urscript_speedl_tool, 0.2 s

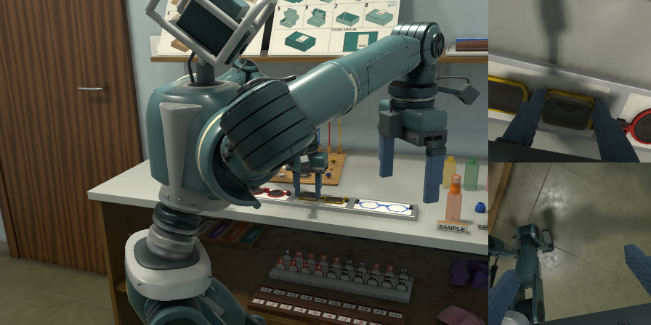R 241 278 720, 0 100 0, 27 0 -96, 110. L 158 529 1313, 3 100 7, -92 0 39, 49. Base. Camera 1365, -1 31 95, 100 5 0

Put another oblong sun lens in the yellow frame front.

speedl(in_tool([0.000, 0.000, 0.000, 0.00, 0.00, 0.00]), a=5) # right
rq_move(0) # right
speedl(in_tool([0.001, -0.001, 0.014, 0.00, 0.00, 0.00]), a=5) # left
rq_move(150) # left
set_base([0.000, 0.000, 0.00])
